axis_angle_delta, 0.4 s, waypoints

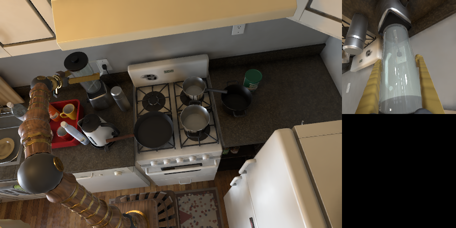R 878 134 290, 67 -39 -63, 51 86 0, 129. Camera -27 -409 1356, 46 5 -89, -9 -99 -11

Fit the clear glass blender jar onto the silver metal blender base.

position: -0.1 -0.1 -0.2; rotation: 0.11 0.99 -0.07 0.2; gripper: 12.0
